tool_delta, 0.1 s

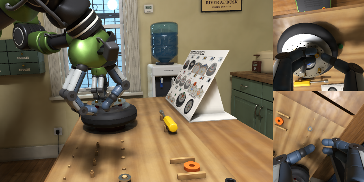R -77 115 414, 0 100 0, -81 0 -59, 16, tips 0 -17 130, 12 16 131, -12 16 131. L -134 176 818, 0 100 0, 12 0 99, 9, tips 0 14 130, 12 -12 131, -12 -13 131. Base. Camera 284, -1 18 98, 100 4 0

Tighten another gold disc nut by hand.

R500500500500500500501t500501500i500500500m500500500 L500500502500500500491t500495500i500505500m500505500 B500500500
